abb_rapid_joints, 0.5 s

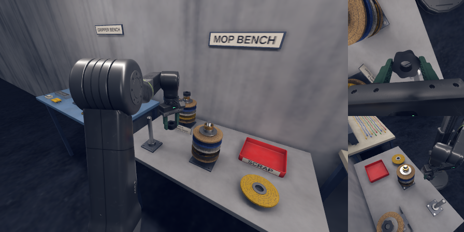R joints 42 29 66 0 85 -42, 404 -396 236, -1 0 -100, 0 100 0, 54. Torso joints 346. Camera -95 -54 633, 71 -51 -50, -58 -81 0
MoveAbsJ [41.8,29.3,66.4,-0.1,84.5,-42.1], vmax, fine, tool0;
g_MoveTo 54.1;
Set_torso [345.9];

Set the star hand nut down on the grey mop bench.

MoveAbsJ [41.6,34.5,76.8,0.1,68.7,15.9], vmax, fine, tool0;
g_MoveTo 44.3;
